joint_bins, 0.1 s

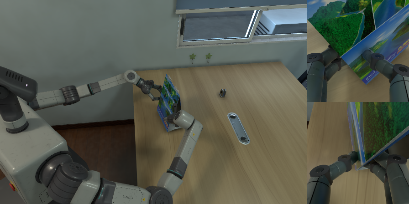R joints 51 45 -29 81 -99 71 -129, 695 -252 129, 37 54 -75, 78 -62 -6, 0, tips 0 -7 144, 12 9 146, -12 9 146. L joints 70 4 -45 48 -102 51 -154, 782 -118 159, 37 -75 -55, -93 -30 -22, 16, tips 0 17 144, 12 -16 146, -12 -17 146. Torso joints 190. Camera 64 -638 1059, 53 43 -73, 63 -78 0

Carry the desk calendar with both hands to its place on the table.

127 128 128 128 128 127 128 0 128 128 128 128 128 128 128 128 128 127 128 128 127 128 127 127 2 128 128 128 128 128 128 128 128 128 128
